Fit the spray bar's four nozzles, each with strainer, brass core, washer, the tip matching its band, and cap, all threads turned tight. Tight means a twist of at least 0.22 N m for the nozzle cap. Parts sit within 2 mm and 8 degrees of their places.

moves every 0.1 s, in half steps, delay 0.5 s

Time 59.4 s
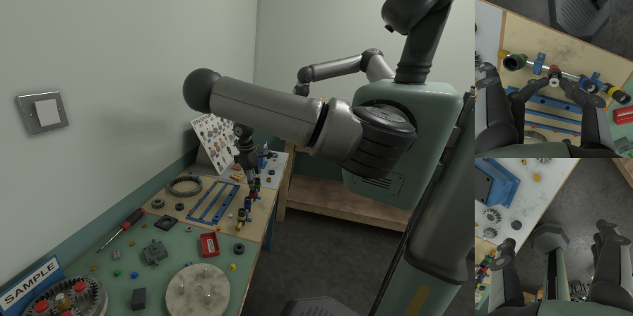C524 R577589523500600500593500537126t500425645i523574647m500574647r477574647e647495514 L517611442518598497493498400015t500518645i523406636m500485647r477406637e482513378

L507500497500500511500
L506498498501500508500
L506498498500500506500i500496497m500502499r500496497
Lt500499500i500499499m500501500r500499499
Lt500501500i500499500m500499500r500499500
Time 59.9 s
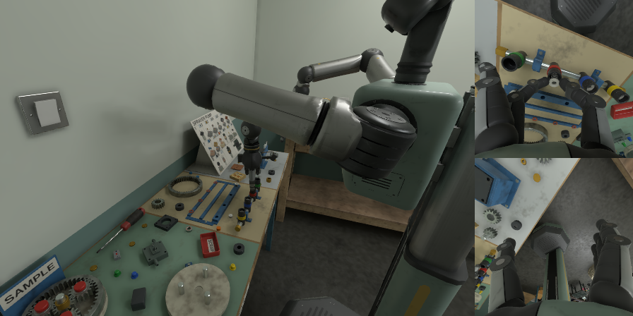C524 R577589523500600500593500537126t500425645i523574647m500574647r477574647e647495514 L518611442506600498493499400015t500518645i523406636m500485647r477406637e483511381

Li500501501r500501501
Lt500502500i500501501m500499500r500502501
Lm500499500r500501501
Lt500503500m500497500
Li500497498m500496500r500497498
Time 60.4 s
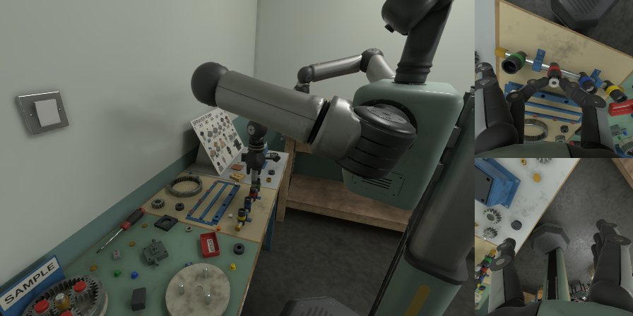C524 R577589523500600500593500537126t500425645i523574647m500574647r477574647e647495514 L519611442500600498493498400016t500518645i523405636m500485647r477405636e485510384

Li500495496r500494496
Li500495496r500494495
hold
Li500496496r500496496
Li500496496r500496496
